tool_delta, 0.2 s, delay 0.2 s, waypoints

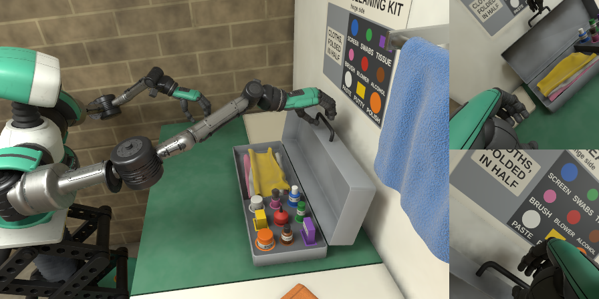R 231 434 787, 57 82 5, 81 -57 8, 23, tips 15 28 124, 21 66 125, 4 65 126, -12 66 121, -27 68 110. L -150 547 1066, 24 97 -6, -96 25 11, 37, tips 15 -21 125, 21 -73 125, 4 -73 125, -12 -73 121, -28 -76 109. Base. Camera 707, -5 55 84, 100 10 0

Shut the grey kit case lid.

R500502509500500500499t500500500i500500500m500500500r500501500l500500500 L500500501500500500501t499501499i500499500m500499499l500500500 B500500500
